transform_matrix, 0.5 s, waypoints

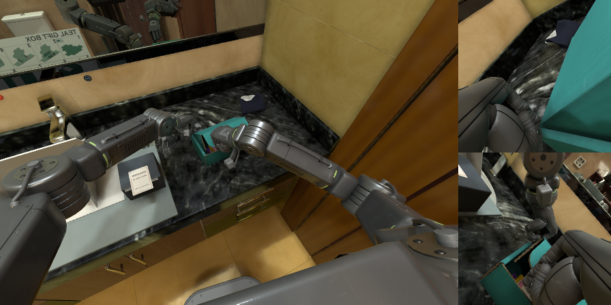R 527 -92 124, 23 8 -97, 83 51 23, 0, tips 18 37 68, 15 36 103, 5 36 63, -8 34 56, -18 32 50. L 670 -20 67, 4 -18 -98, -86 50 -13, 0, tips 18 -37 68, 14 -42 105, 5 -37 63, -8 -34 56, -19 -33 50. Base. Head -15 52. Camera 126 -21 623, 59 -16 -79, -26 -97 0
right matrix: -0.512 0.829 0.225 0.527 0.857 0.509 0.077 -0.092 -0.051 0.233 -0.971 0.124; gripper: 0.000; thumb: 0.018 0.037 0.068; index: 0.015 0.036 0.103; middle: 0.005 0.036 0.063; ring: -0.008 0.034 0.056; little: -0.018 0.032 0.050
left matrix: -0.515 -0.856 0.040 0.670 -0.846 0.501 -0.183 -0.020 0.137 -0.128 -0.982 0.067; gripper: 0.000; thumb: 0.018 -0.037 0.068; index: 0.014 -0.042 0.105; middle: 0.005 -0.037 0.063; ring: -0.008 -0.034 0.056; little: -0.019 -0.033 0.050
base: 0.000 0.000 0.000
head: -0.263 0.907

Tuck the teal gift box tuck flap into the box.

right matrix: -0.478 0.825 0.300 0.533 0.877 0.468 0.110 -0.090 -0.049 0.315 -0.948 0.113; index: 0.014 0.042 0.106; little: -0.019 0.032 0.051
left matrix: -0.516 -0.856 0.039 0.669 -0.846 0.501 -0.183 -0.020 0.137 -0.127 -0.982 0.066; index: 0.014 -0.040 0.104; middle: 0.005 -0.036 0.063; little: -0.019 -0.033 0.051
